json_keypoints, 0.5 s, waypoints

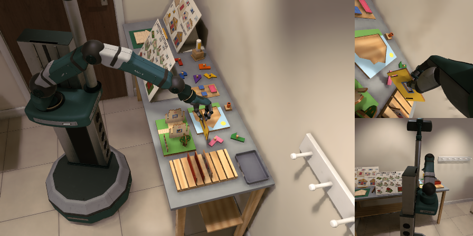R 49 733 965, 30 17 -94, -42 91 3, 0, tips 16 40 124, 21 53 125, 4 53 125. Base. Camera 1006 701 2072, -65 -6 -76, -11 99 1
{"arm": {"points": [13.1, 712.4, 1078.1, 53.1, 723.9, 965.1, 44.7, 742.1, 965.7], "thumb": [15.8, 39.7, 123.5], "index": [21.0, 53.3, 125.2], "middle": [3.6, 53.2, 124.6]}, "base": [0.0, 0.0, 0.000]}

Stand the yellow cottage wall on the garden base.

{"arm": {"points": [13.5, 712.3, 1078.2, 53.5, 723.9, 965.2, 45.1, 742.0, 965.8], "thumb": [19.7, 70.7, 107.5], "index": [19.0, 31.0, 113.5], "middle": [4.7, 42.8, 119.0]}, "base": [-89.0, -0.2, 0.003]}
